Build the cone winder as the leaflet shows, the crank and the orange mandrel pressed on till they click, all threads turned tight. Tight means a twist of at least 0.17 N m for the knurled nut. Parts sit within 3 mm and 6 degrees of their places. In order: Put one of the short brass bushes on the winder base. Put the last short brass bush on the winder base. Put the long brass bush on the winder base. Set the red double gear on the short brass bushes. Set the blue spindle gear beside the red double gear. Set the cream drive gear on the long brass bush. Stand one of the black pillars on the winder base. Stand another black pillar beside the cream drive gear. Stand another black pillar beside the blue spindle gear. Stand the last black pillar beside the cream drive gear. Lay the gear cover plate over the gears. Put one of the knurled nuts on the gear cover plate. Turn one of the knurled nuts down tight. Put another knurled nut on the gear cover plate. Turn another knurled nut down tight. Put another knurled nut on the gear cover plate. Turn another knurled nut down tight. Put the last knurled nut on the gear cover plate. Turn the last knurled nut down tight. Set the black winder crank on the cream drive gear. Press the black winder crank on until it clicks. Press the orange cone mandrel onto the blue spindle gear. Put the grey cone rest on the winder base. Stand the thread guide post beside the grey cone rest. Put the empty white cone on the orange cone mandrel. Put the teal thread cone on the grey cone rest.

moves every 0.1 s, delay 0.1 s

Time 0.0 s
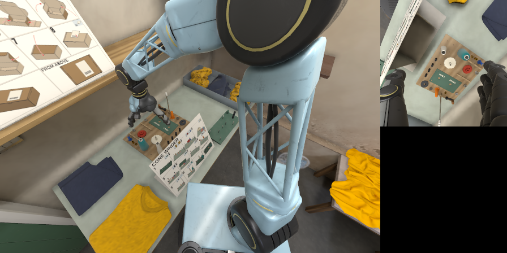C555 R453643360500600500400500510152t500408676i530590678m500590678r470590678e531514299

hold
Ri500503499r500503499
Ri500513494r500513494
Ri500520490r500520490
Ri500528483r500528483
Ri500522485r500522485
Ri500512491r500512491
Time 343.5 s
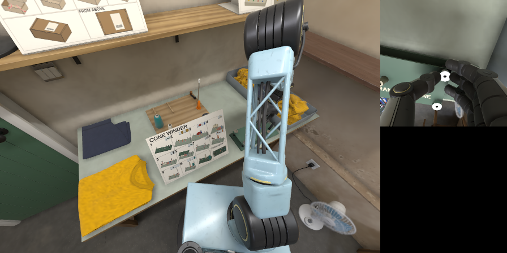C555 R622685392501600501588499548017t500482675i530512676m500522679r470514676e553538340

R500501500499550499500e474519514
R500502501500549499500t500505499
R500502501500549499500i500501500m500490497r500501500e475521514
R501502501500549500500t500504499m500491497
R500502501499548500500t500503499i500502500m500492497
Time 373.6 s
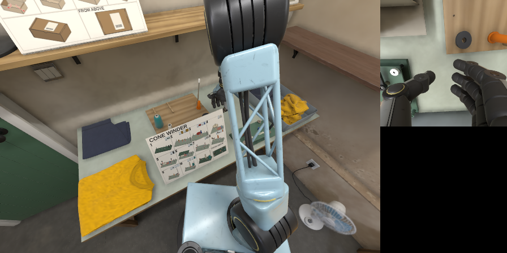C555 R554667407506600505461497592034t500471676i530528678m500528678r470528678e526525317

R477500519502480499500
R475501519502480500500
R477501519501480500500
R477501519501481500500
R476502519502481500500
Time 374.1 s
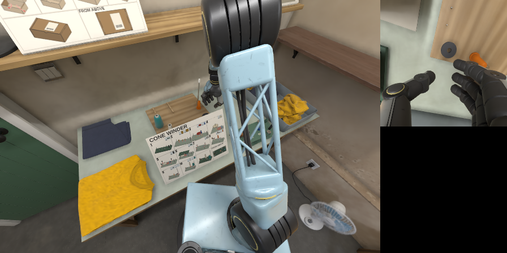C555 R542667417505599509431497572034t500471676i530528678m500528678r470528678e525527321

R477502519502480500500
R478503520502480500500
R479504521502480501500
R479505521502481501500
R483506520502483500500
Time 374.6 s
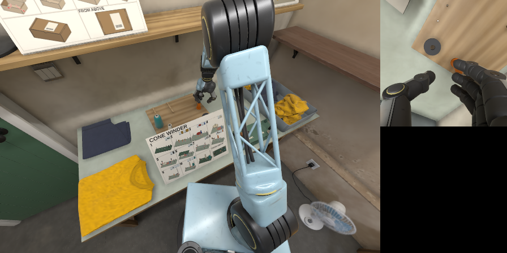C555 R530668428501599513410496543034t500471676i530528678m500528678r470528678e526531326

R486509518501486500500
R490510515501490501500e500511513
R494513512501493501500
R497513508501495501500
R499510505
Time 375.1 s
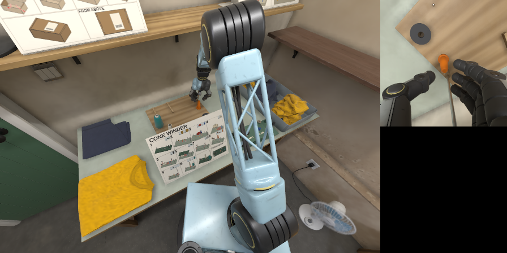C555 R523673436498599514402495521034t500471676i530528678m500528678r470528678e527537333

R501506503
hold
hold
hold
R500506500
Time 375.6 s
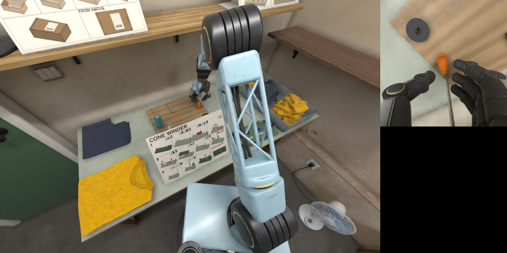C555 R523676438497599515402494519034t500471676i530528678m500528678r470528678e527538336

R499513500
R500522500
R500526500
R501524500
R500519500
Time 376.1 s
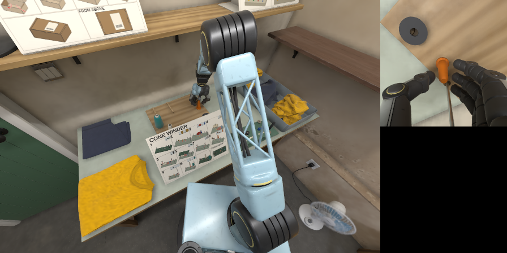C555 R523685438497599514402495519034t500471676i530528678m500528678r470528678e527542339

R500511500
R500506500
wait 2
R500500500t500501500i500498500m500498500r500499500
Rt500505500i500495500m500495500r500496500
Ri500495500m500495500r500492500
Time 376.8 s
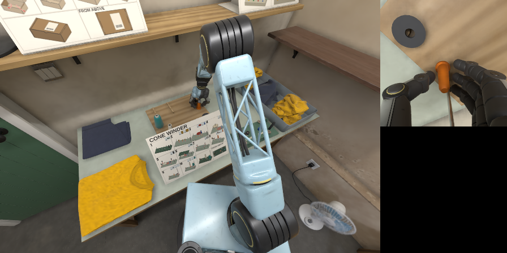C555 R523690438497599515402494519034t500471676i530528678m500527678r470528678e527545342

Rt500505500i500495500m500495500r500496500
Rt500505500i500495500m500495500r500496500
Rt500504500i500495500m500495500r500496500
Rt500505499i500497499m500497499r500497500
Rt500515494i500493497m500492497r500493498
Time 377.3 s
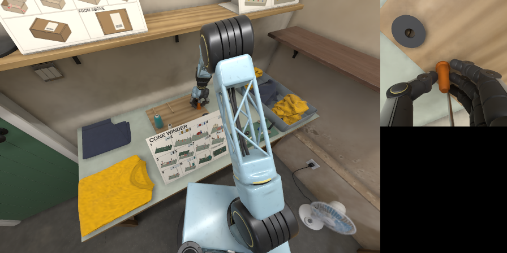C555 R523690438497599515402494519021t500477676i530520678m500521679r470521678e527545342

Rt500524488i500489495m500487494r500489495
R500497500t500519491i500492496m500487495r500492496
R501493499t500514495i500495499m500483495r500495499
R505488494t500509498m500479494
R510484487t500508498i500500501m500479493r500500501
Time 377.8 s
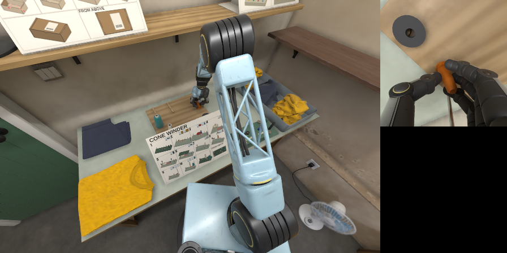C555 R523689438497599515402494519018t500485672i530510674m500526679r470510674e527544341

R518484478m500483495
R525488469t500506498i500501501m500485496r500501501e510478480
R532490464t500503499i500503501m500487496r500503501e514476478
R536490462t500501500i500504502m500488497r500504502e519476477
R541491463t500501500i500504502m500490497r500504502e524478479
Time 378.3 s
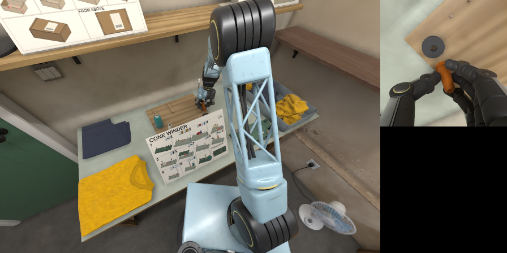C555 R533682426497599515402494519018t500483675i530510675m500524679r470511675e533534332

R543492466t500501500i500504501r500504501
R545491470t500501500i500503501m500492498r500503501
R547491473t500501500m500493498
R548491475i500502501r500502501
R549491476t500501499m500495498
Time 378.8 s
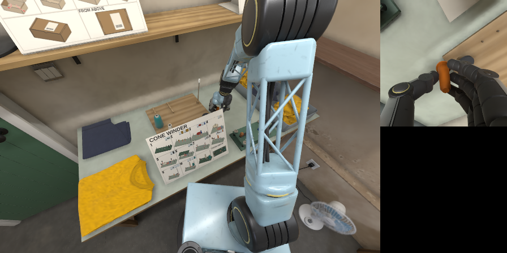C555 R555678409497599515402494519019t500479676i530515677m500521679r470516677e546523322

R550491477
R550492477
R550492477t500503499m500495499e519492486
R549491477t500506498i500499499m500494498r500499499e518492486
R549491477t500507498i500498499r500498499
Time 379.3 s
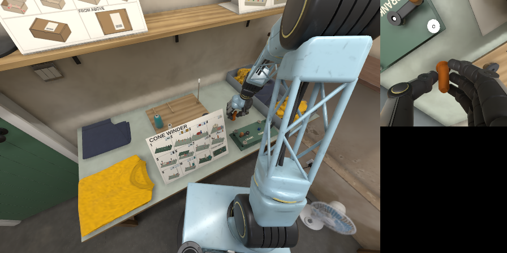C555 R581673396497599515402494519020t500477676i530517678m500521678r470517678e560518313

R550491477
R550492478m500493498
R548493478
R542494481m500493498
R535496484t500504498
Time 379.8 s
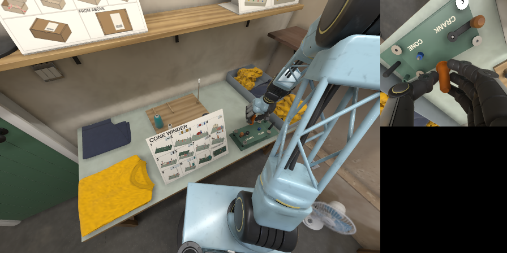C555 R606669384497599515402494519019t500479676i530515677m500521679r470515677e571515306

R525500488
R518503492t500504499i500501500m500494498r500501500
R510504496m500492498
R504503498t500506499i500499500r500499500
R500502499500500499500t500506498
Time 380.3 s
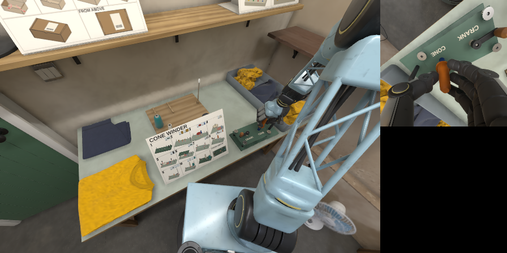C555 R618669378497599515402494519019t500479676i530515677m500521679r470516677e577515304

Ri500499500r500499500
Rt500504498i500501500m500493498r500501500
Rt500503499m500494498
R500501501t500501500i500502501r500502501
R501503501500500502500
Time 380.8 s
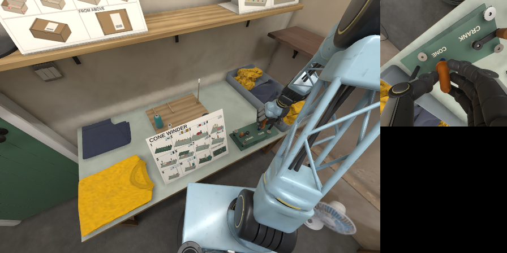C555 R619670378498599515402495519019t500479676i530515677m500521679r470516677e577515305

R501505501500499503500t500503499m500493498
R502506500m500494498e503504506
R500505500500500501500t500503499e500503506
R499505500t500502499m500495499e501502504
R501505500
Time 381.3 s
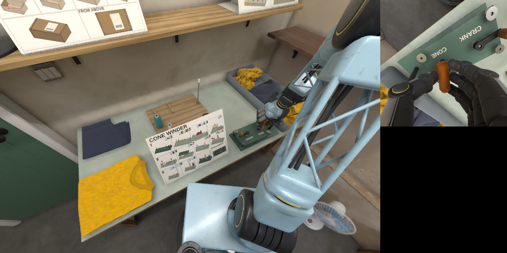C555 R619672378495599514402492518019t500478676i530517678m500521679r470517678e578516307

R501506500i500501500m500496499
R500506500r500501500
R500505500
R500504499t500503499m500495498r500500499
Rt500504499i500499500m500494498
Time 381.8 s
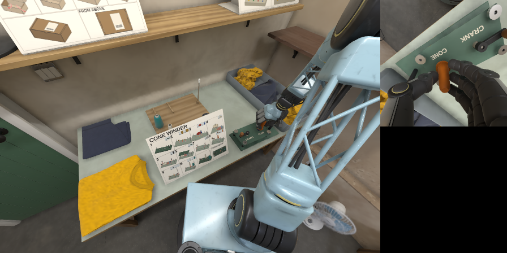C555 R619675378495599514402492518020t500478676i530517678m500521679r470518678e580518309

Rt500504499r500499500
Rt500507498i500497499m500492498r500498500
Rt500513495i500494498m500489496r500494498
Rt500520492i500491497m500485495r500491497
Rt500518493
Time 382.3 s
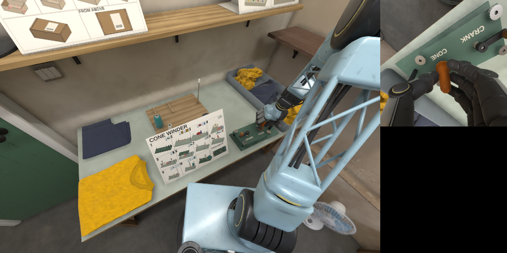C555 R619675378495599515402492518018t500480675i530513677m500522679r470514676e580518309

Rt500515494m500483494r500496499
R500503500t500511496i500499500m500484495r500499500
R500505500t500508497i500502501m500485495r500502501
R500507500t500506498i500503501m500486496r500503501
R499509500t500505498i500503501r500503501
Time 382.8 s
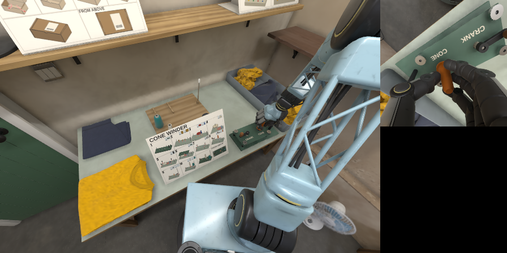C555 R619676378495599515402492518018t500483675i530509675m500524679r470509675e580518309

R499511500t500504499i500503501m500487497r500503501
R499511500m500485496
R499507500t500507498i500501500m500483495r500501500
R499503500t500506498i500499500m500487496r500499500
R500500500t500502499i500499500m500496499r500499500
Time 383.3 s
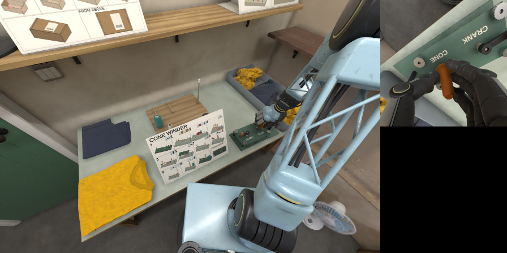C555 R619678378495599515402492518019t500481675i530512676m500523679r470512676e581519311

R500498500t500500499i500500499m500501500r500500499
R499497500i500501500m500502500r500501500
R500497500t500499500i500502500r500502500
R500496500i500502501m500501500r500502501
R500495500t500497500i500504501m500503500r500504501
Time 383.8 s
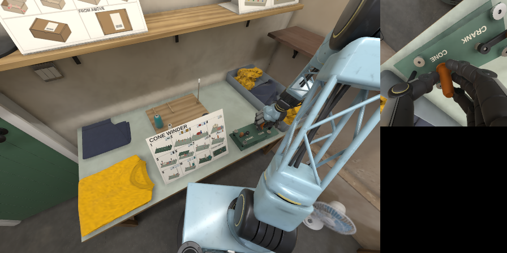C555 R619677378495599514402492518023t500480675i530512676m500526680r470512676e581519310

R500492500t500493500i500510501m500505499r500510501
R500491500t500491500i500513501r500512501
R500493500i500511501m500502499r500510501
Ri500507501m500499499r500507501
Rm500498500
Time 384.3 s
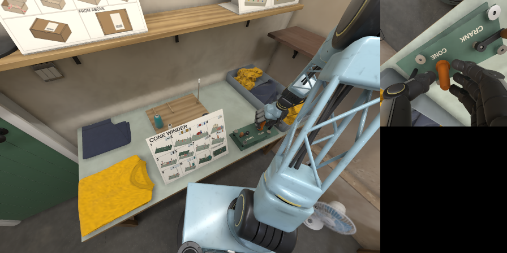C555 R619674378495599515402492518036t500471675i530525678m500530679r470525677e580517308

hold
R500498500m500498500
R500491500
R500483500t500498500i500503500m500501499r500503500
R499472501t500494500i500506500m500505499r500506500
R497466503500501500500t500491500i500509500m500509500r500509500
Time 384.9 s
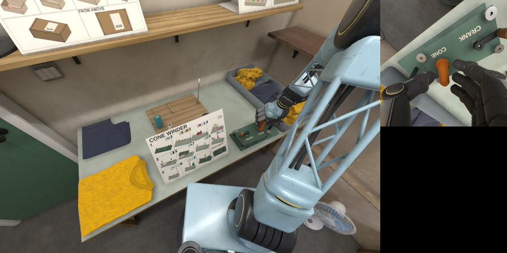C555 R619671378495599515402492518035t500470675i530527678m500528678r470528678e578516306

R490472512499507500500t500489500i500511500m500511500r500511500
R482485520499513499500t500489500i500512500m500512500r500511500
R477499525499517499500r500508500
R476505524499519499500m500505500
R476509521499519500500e479508520
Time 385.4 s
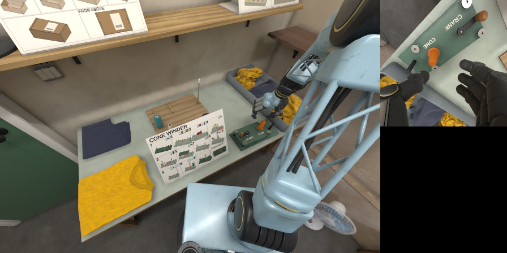C555 R613660385498599515406493534062t500457675i530542678m500542678r470541678e571513302

R474511520499519500500
R473511518499519500500
R473511517499519499500
R472512515499519499500
R470512513499519500500
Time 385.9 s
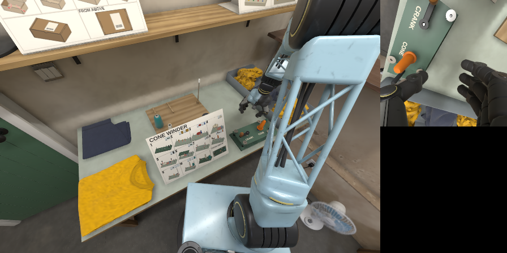C555 R599665396503599512423494564065t500455675i530544678m500543678r470543678e559517312

R470511511499519500500
R471510511499519500500
R469511510499519500500
R469511509499519500500
R469511508500519500500e469512511
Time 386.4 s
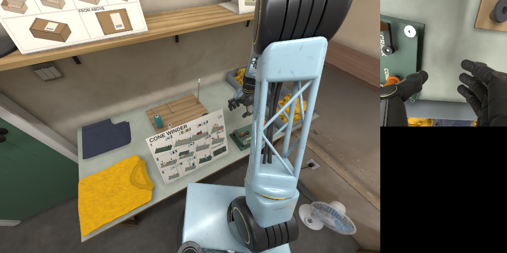C555 R584671402506599508450496587065t500455675i530544678m500543678r470543678e546522320

R469511509500519500500
R469511508499519500500
R470512508499519501500
R470511509499519501500
R470511508499519501500
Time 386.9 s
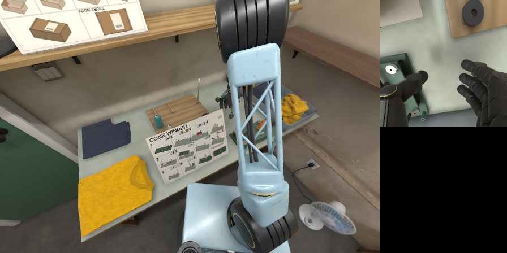C555 R568677406508600504483497599065t500455675i530544678m500543678r470543678e531529325

R469511509499519500500
R469511508500519500500
R470512508500519501500e473517506
R470512508500519501500
R470512509500519501500
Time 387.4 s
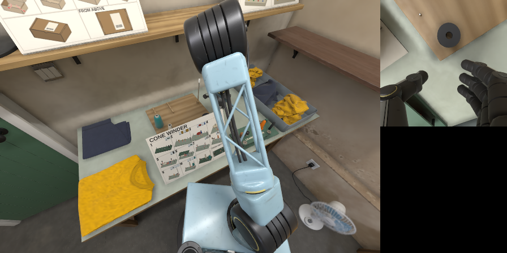C555 R552683411508600500518498598065t500455675i530544678m500543678r470543678e517537329

R470511508499519501500
R475511507500516501500
R480510506500513501500
R484508504500510501500
R489506503500508501500
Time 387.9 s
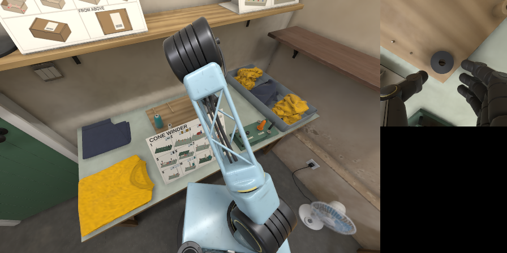C555 R538688415506600497547500588065t500455675i530544678m500543678r470543678e506545332

R493506502
R495504502
R498502501
hold
hold
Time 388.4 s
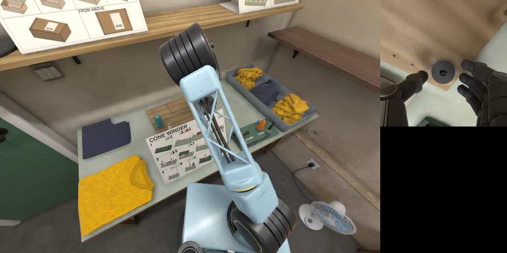C555 R535691416505600497553500585065t500455675i530544678m500543678r470543678e504548333

hold
R500503499500501501500
R500507499
R501510500
R500510500
R500507500
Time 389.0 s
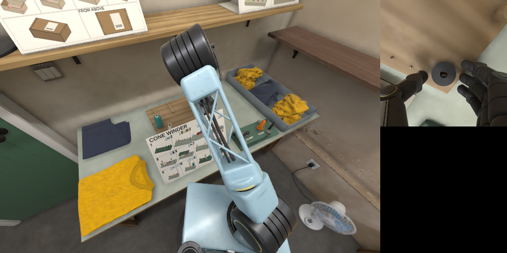C555 R534693416504600497554501584065t500455675i530544678m500543678r470543678e504549335

R500504500
hold
hold
Rt500501500i500498500m500499500r500498500
Rt500505500i500495500m500495500r500495500
Rm500492500
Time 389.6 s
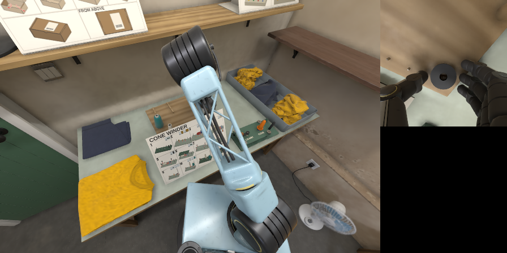C555 R534695416504600497554500584064t500455675i530543678m500543678r470543678e504550336

Ri500495500m500495500r500495500
Rt500504500i500495500m500495500r500495500
Rt500504500i500495500m500496500r500495500
Rt500504500i500495500
Ri500499500m500499500r500499500
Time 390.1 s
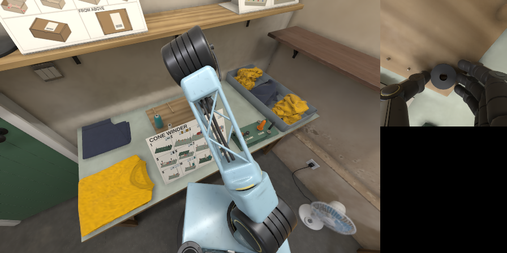C555 R534695416504600497554500584051t500461676i530536678m500535678r470535678e504550335

Rt500505499i500498499m500497499r500498499
Rt500508498i500497499m500495499r500497499
hold
R501497500t500508499i500497500m500494499r500497500
R502493500499501500500m500493499r500497500
R507490499500503501500i500498500m500492499
